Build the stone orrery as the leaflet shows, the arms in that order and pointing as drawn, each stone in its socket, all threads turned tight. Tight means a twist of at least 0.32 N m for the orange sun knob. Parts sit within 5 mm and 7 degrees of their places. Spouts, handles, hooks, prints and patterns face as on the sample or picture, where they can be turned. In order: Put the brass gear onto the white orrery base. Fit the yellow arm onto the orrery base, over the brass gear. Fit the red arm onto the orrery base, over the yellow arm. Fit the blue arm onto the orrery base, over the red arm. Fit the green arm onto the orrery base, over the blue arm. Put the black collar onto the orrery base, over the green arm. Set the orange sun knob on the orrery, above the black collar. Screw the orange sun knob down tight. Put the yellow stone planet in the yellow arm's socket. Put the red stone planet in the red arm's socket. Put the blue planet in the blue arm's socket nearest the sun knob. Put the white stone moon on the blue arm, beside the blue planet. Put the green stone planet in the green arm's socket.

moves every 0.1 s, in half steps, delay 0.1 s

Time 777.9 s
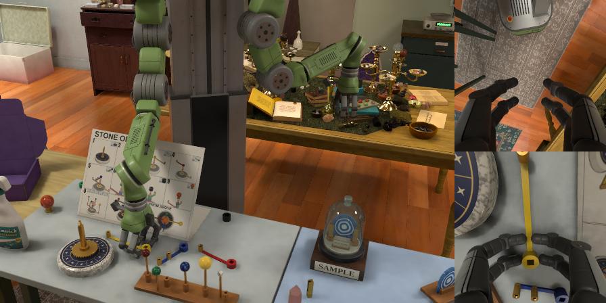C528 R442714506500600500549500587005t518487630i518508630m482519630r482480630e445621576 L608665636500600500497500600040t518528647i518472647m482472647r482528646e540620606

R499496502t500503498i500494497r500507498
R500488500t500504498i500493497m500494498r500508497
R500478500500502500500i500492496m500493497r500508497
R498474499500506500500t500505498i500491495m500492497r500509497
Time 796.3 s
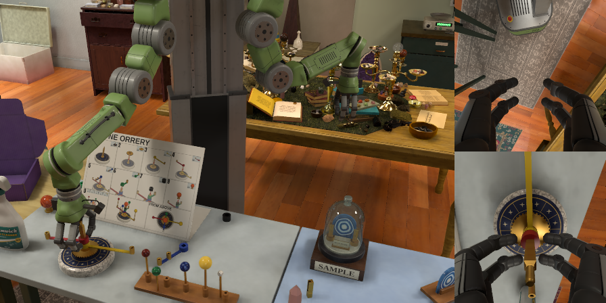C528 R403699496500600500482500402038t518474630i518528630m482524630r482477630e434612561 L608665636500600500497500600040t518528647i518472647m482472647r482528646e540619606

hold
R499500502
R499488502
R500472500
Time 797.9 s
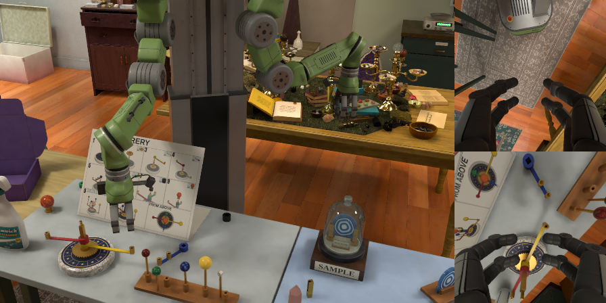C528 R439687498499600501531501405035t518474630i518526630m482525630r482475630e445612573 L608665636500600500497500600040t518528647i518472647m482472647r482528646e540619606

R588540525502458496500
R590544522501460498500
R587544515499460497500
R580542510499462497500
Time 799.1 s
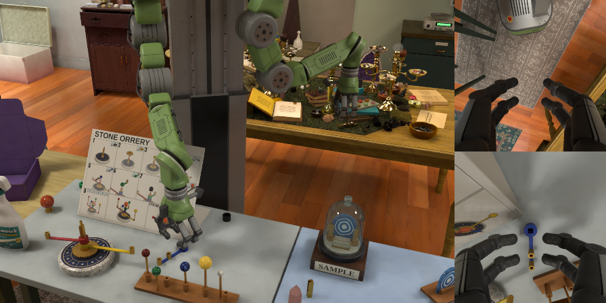C528 R469703503500600500572500431035t518474630i518526630m482525630r482475630e450616572 L608665636500600500497500600040t518528647i518472647m482472647r482528646e540619606

R496536498
R496542498498500499500
R499538497
R500534500
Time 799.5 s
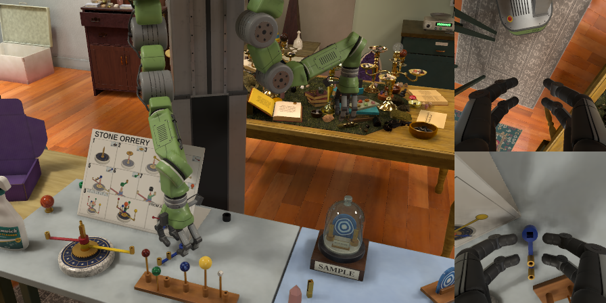C528 R469711502500600500572500431035t518474630i518526630m482525630r482475630e450617570 L608665636500600500497500600040t518528647i518472647m482472647r482528646e540619606

R500526500
R499516502
hold
Rt500500501i500500501m500500501
Rr500499501
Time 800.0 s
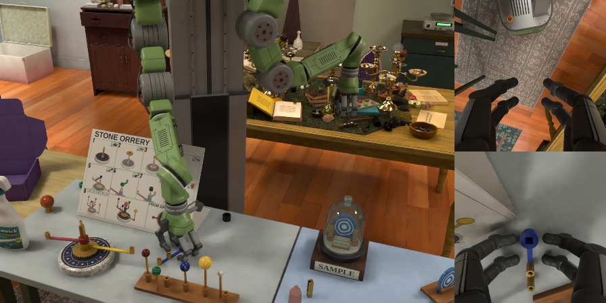C528 R469714502500600500572500431035t518474630i518525630m482525630r482475630e451618569 L608665636500600500497500600040t518528647i518472647m482472647r482528646e540619606

Rt500503501i500498501m500498501r500502501
Rt500505500i500495500m500495500r500504500
Ri500495500r500505500
Rt500503500i500495500m500495500r500505500
Rt500502500i500495500m500495500r500505500
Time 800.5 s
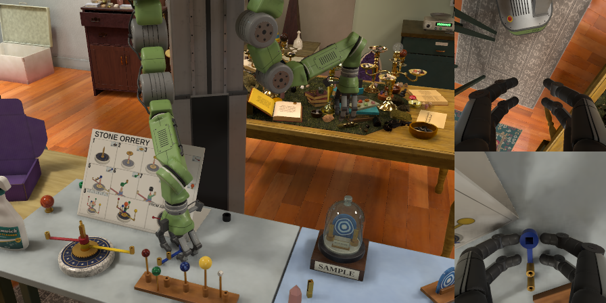C528 R469714502500600500572500431026t518479630i518521630m482521630r482480630e451618569 L608665636500600500497500600040t518528647i518472647m482472647r482528646e540619606

Rt500502500i500495500m500495500r500505500
Rt500500501i500500501m500495500r500505500
Rt500498500i500501500m500495500r500505500
Rm500495500r500505500
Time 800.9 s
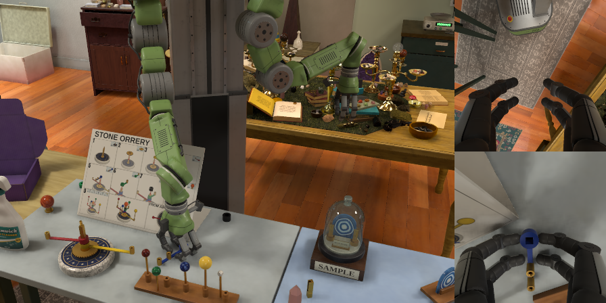C528 R469714502500600500572500431024t518479630i518519631m482515630r482485630e451618569 L608665636500600500497500600040t518528647i518472647m482472647r482528646e540619606

Rm500495500r500505500
Rm500495500r500505500
Rm500495500r500504500
Rm500495500r500499500
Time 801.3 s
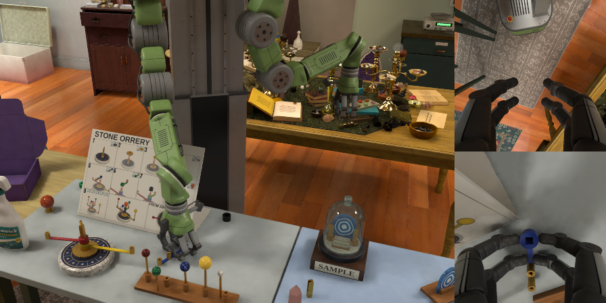C528 R469714502500600500572500431026t518478630i518520630m482510630r482490630e451618569 L608665636500600500497500600040t518528647i518472647m482472647r482528646e540619606

Rt500504499i500497499m500498498r500503498
Rt500506499i500495498m500496497r500505497
R496496503i500495498
R497486501m500496498
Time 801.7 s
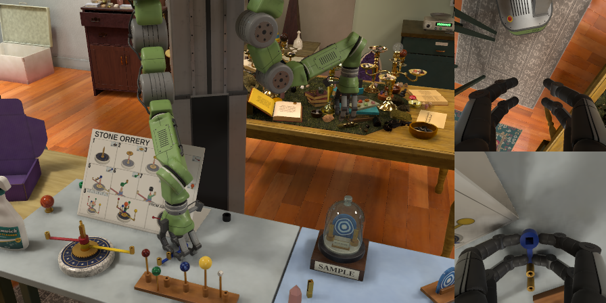C528 R469714502500600500572500431022t518481630i518519630m482510630r482490630e451618569 L608665636500600500497500600040t518528647i518472647m482472647r482528646e540619606

R498476499500498500500i500494498m500494497r500505498
R496470498t500504498r500506497
R483460498500496500500t500505497i500493497m500493496r500507496
R466448492501492498500i500492496m500492495r500508495
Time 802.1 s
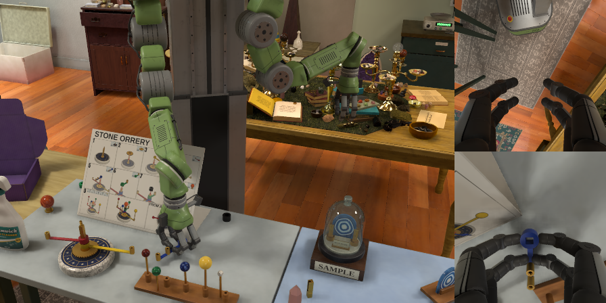C528 R467707502500600500573500432022t518481630i518518630m482509630r482490630e450617572 L608665636500600500497500600040t518528647i518472647m482472647r482528646e540619606

R441440488500488500500
R421440484500484500500t500506497i500490496m500490494r500510495
R411442481500482500500
R405444478502480501500t500507496i500489495m500489493r500511493
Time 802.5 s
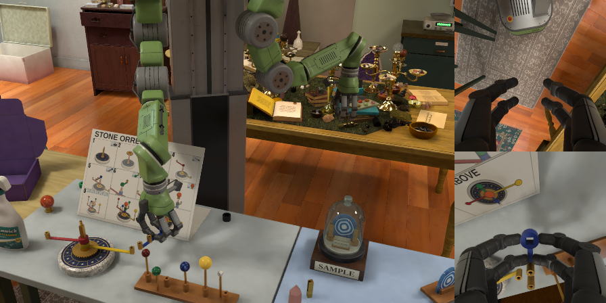C528 R452694499501600500580499441021t518481630i518518630m482510630r482490630e447614574 L608665636500600500497500600040t518528647i518472647m482472647r482528646e540619606

R405444476501476503500
R404446473499472502500
R401452474499468502500
R397462476502468501500
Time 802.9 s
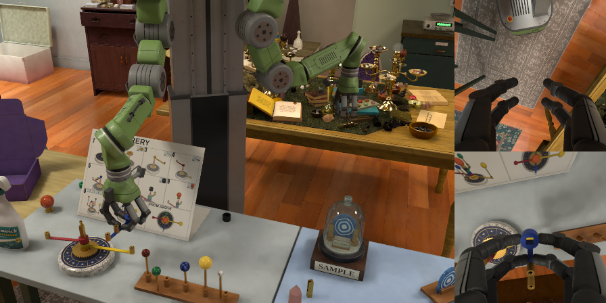C528 R431682493501600500591499459021t518481630i518518630m482510630r482490630e443612569 L608665636500600500497500600040t518528647i518472647m482472647r482528646e540619606

R397474481502468501500
R399486486499472502500
R416502493499476502500
R437512496499482502500
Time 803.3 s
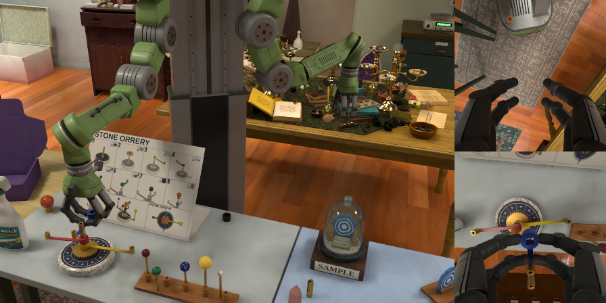C528 R410678490501600500598499479021t518481630i518518630m482510630r482490630e437610562 L608664636500600500497500600040t518528647i518472647m482472647r482528646e540619606

R467512499
R491506500499498502500
hold
R501500503
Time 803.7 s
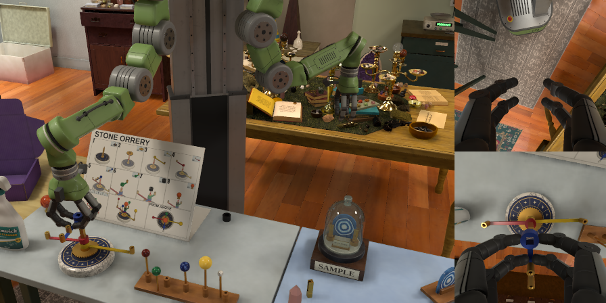C528 R406680490501600500599499483021t518481630i518518630m482510630r482490630e435610560 L608664636500600500497500600040t518528647i518472647m482472647r482528646e540619606

hold
hold
R502510505499500502500
R504518509
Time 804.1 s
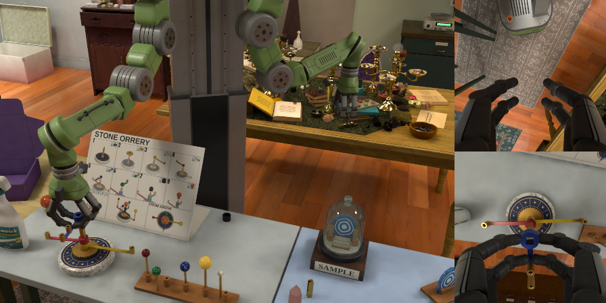C528 R406681490500600500599500483021t518481630i518518630m482510630r482490630e435611561 L608664636500600500497500600040t518528647i518472647m482472647r482528646e540619606

R503522506
R501522503
R499524502
R501526503
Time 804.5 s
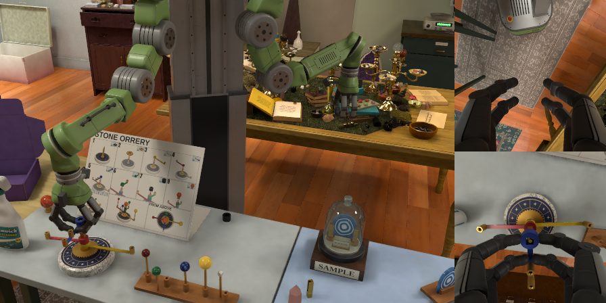C528 R406685491500600500599500483021t518482630i518518630m482510630r482490630e435612561 L608665636500600500497500600040t518528647i518472647m482472647r482528646e540619606

R501534503
R499544506m500488493r500512493
R500540504
R500534504
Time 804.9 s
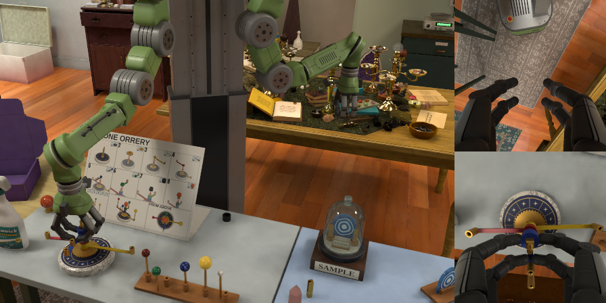C528 R406693490500600500598500483021t518482629i518518630m482510630r482490630e435614560 L608664636500600500497500600040t518528647i518472647m482472647r482528646e540619606

R500520504
hold
hold
R501506503t500503499i500494498m500493497r500506497
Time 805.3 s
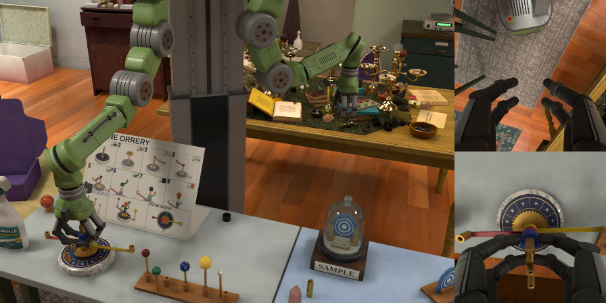C528 R406695491500600500598500483021t518482629i518518630m482510630r482490630e435614559 L608665636500600500497500600040t518528647i518472647m482472647r482528646e540619606

Rt500501500i500499500m500499500r500501500
Rt500499500i500501500m500501500r500499500
Rt500498500i500502500m500502500r500498500
Ri500502500m500503500r500497500
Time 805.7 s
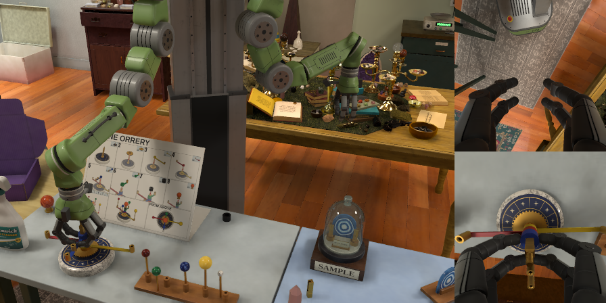C528 R406696491500600500599500483024t518480630i518520630m482510630r482489630e435614559 L608665636500600500497500600040t518528647i518472647m482472647r482528646e540619606

R499504502t500497500i500503500m500504500r500496500
Rt500492500i500508500m500513500r500487500
Rt500494501m500513500r500487500
Rt500498500i500504500r500490500
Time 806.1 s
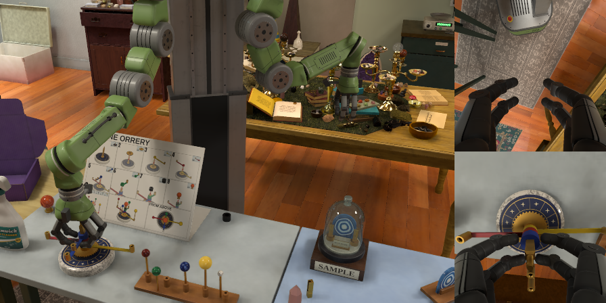C528 R406696491500600500599500483037t518473630i518526630m482520630r482479630e435614560 L608665636500600500497500600040t518528647i518472647m482472647r482528646e540619606

Rt500501500i500499500
hold
hold
R500494500
R499482502
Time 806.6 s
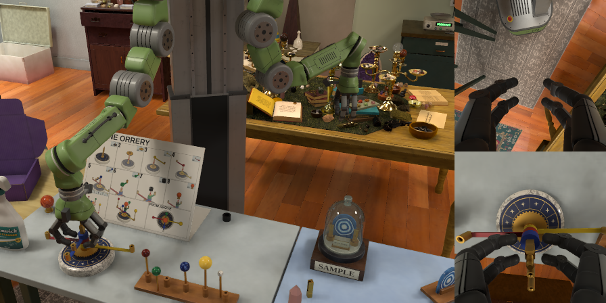C528 R406696491500600500599500483035t518474630i518525630m482525630r482475630e435614560 L608665636500600500497500600040t518528647i518472647m482472647r482528646e540619606

R499470502
R501462503
R502450501
R500440500
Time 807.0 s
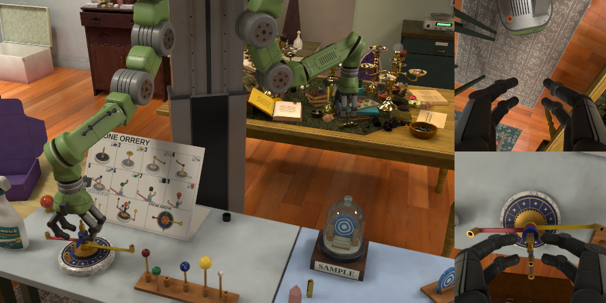C528 R406688491500600500598500483035t518474630i518525630m482525630r482475630e436612561 L608665636500600500497500600040t518528647i518472647m482472647r482528646e540619606

R500438500
R499444502
R500460500e499494497 Le502496501
R500482500
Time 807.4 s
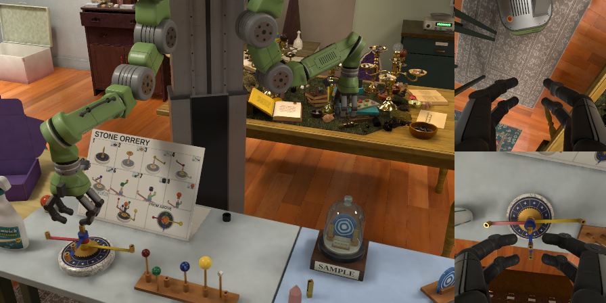C528 R406675491500600499599500483035t518474630i518525630m482525630r482475630e436610562 L608665636500600500497500600040t518528647i518472647m482472647r482528646e540619606

hold
hold
R499504502
B498501495
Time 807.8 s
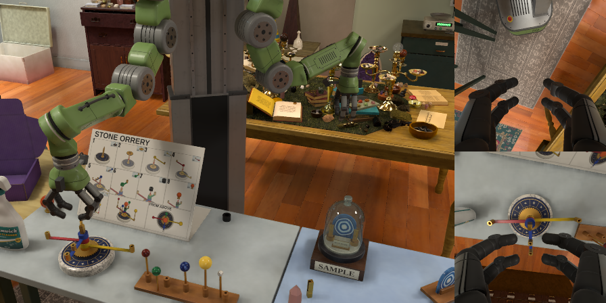C528 R406674491500600500599500483035t518474630i518525630m482525630r482475630e436610562 L608665636500600500497500600040t518528647i518472647m482472647r482528646e540619606

B493505482
B486510465
B480514450
B476517441
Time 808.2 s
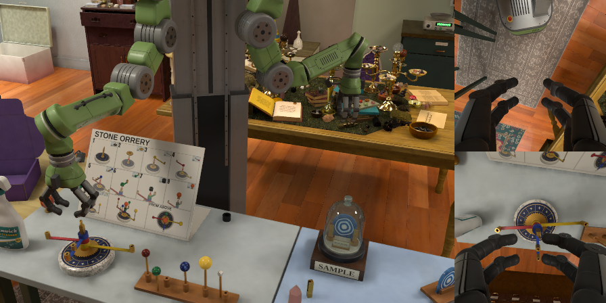C528 R399675501500600500597500476035t518474630i518525630m482525630r482475630e434610573 L611664631500600500504500600040t518528647i518472647m482472647r482528646e541619607

B475518439
B478516444
B482512455
B489508470
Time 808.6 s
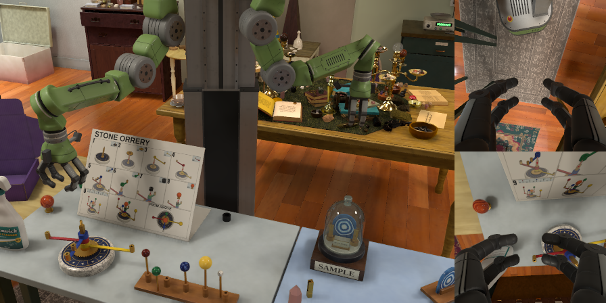C528 R386673532500600499591500459035t518474630i518525630m482525630r482475630e432610594 L618665623500600500522500598040t518528647i518472647m482472647r482528646e544619610

hold
hold
hold
hold
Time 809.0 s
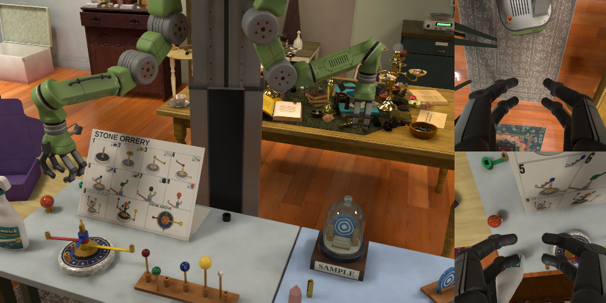C528 R384674536500600500590500456035t518474630i518525630m482525630r482475630e432610596 L619665619500600500525500597040t518528647i518472647m482472647r482528646e544619609

hold
hold
hold
hold
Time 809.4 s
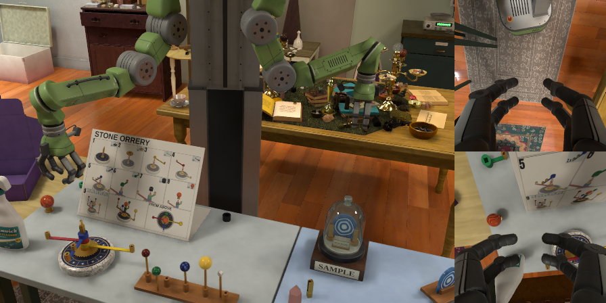C528 R384674536500600500590500456035t518474630i518525630m482525630r482475630e432610596 L619665620500600500525500597040t518528647i518472647m482472647r482528646e544619609

hold
R497504501500502500500
R486508513500516500500
R475514532501532498500
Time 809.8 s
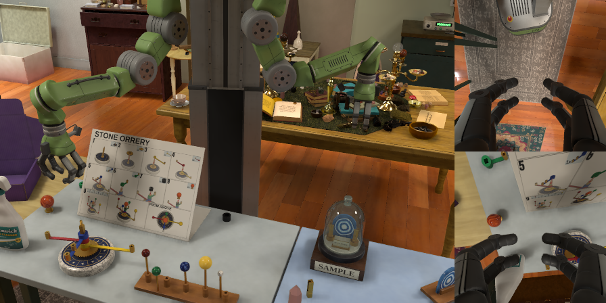C528 R383674537500600500589500454035t518474630i518525630m482525630r482475630e432610597 L619665619500600500525500597040t518528647i518472647m482472647r482528646e544619609

R461522554501542498500
R451526569501546498500
R450526580501542498500
R452526583500538500500
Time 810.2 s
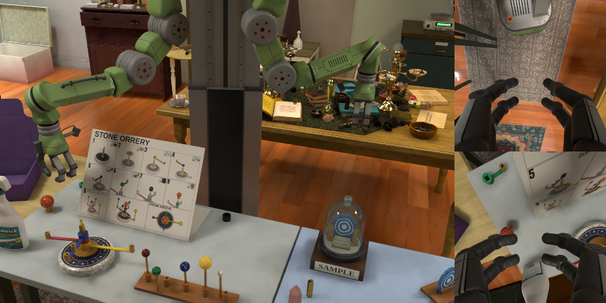C528 R374679549502600500570499429035t518474630i518525630m482525630r482475630e430611601 L619665619500600500525500597040t518528647i518472647m482472647r482528646e544619609

R460526587499536502500
R468526589501536503500
R480530591502538501500
R494536589502544501500
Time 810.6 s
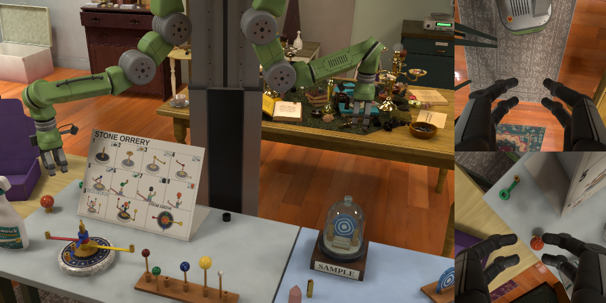C528 R366684568502600500548499412035t518474630i518525630m482525630r482475630e432613607 L619664619500600500525500597040t518528647i518472647m482472647r482528646e544619609

R520544580501552503500
R542548567503560504500
R557550550502560501500
R560550533502554501500
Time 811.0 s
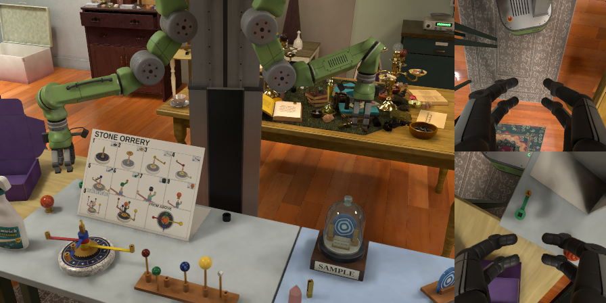C528 R372693584501600500509500400035t518474630i518525630m482525630r482475630e442615614 L619664620500600500525500597040t518528647i518472647m482472647r482528646e544619609

R551548519502544501500
R537542510500534500500
R520526506500518500500
hold
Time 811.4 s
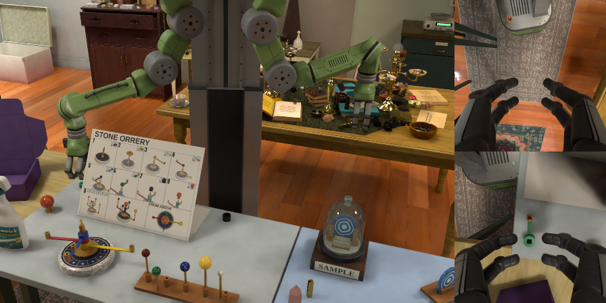C528 R382703588501600500478500402035t518474630i518525630m482525630r482475630e448617617 L619665620500600500525500597040t518528647i518472647m482472647r482528646e544619609

hold
hold
R500520500499500502500
R500536500
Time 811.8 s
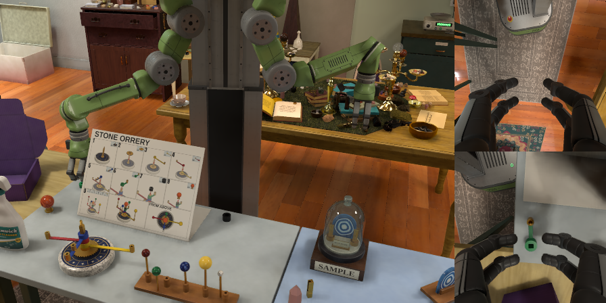C528 R382703588500600500478500403035t518474630i518525630m482525630r482475630e448617617 L619665620500600500525500597040t518528647i518472647m482472647r482528646e544619609

R501542498
R499538497499498502500
R500536500
R500528500
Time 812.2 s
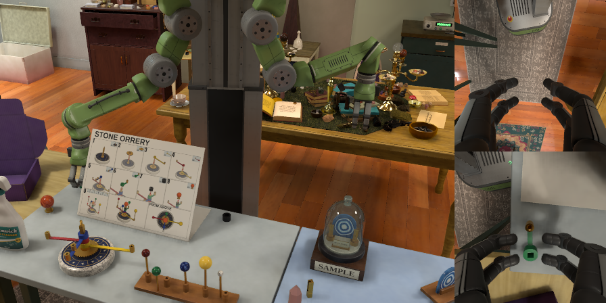C528 R382712588499600500478500402035t518474630i518525630m482525630r482475630e446619616 L619665620500600500525500597040t518528647i518472647m482472647r482528646e544619609

R500516500
hold
Ri500500501
Rt500501501r500500501
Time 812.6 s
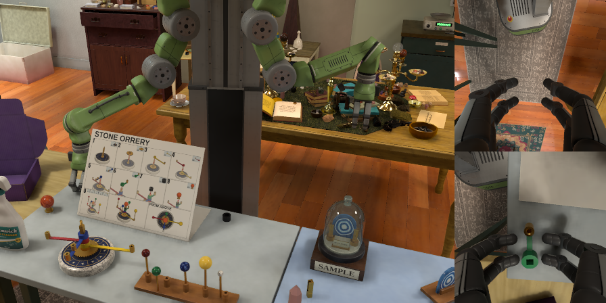C528 R382714588499600500478499402035t518474630i518525630m482525630r482475630e446619615 L619665620500600500525500597040t518528647i518472647m482472647r482528646e544619609

Rt500504501i500498501m500498501r500502501
Rt500505500i500495500m500495500r500504500
Ri500495500r500505500
Rt500503500i500495500m500495500r500505500
Ri500495500m500495500r500505500
